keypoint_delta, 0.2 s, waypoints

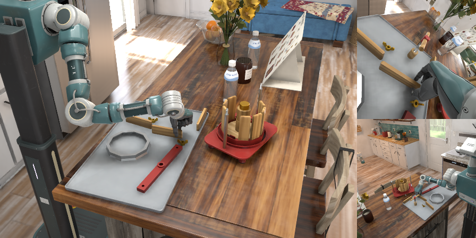R -16 866 1197, -1 100 0, 32 0 95, 11, tips 15 28 125, 15 65 125, 7 43 74, -10 40 66, -21 39 59. Base. Camera 904, -1 56 83, 100 2 0

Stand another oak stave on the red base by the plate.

R499507498504501508501500499t500500500i500499500m500500500r500500500l501500498 B500500500
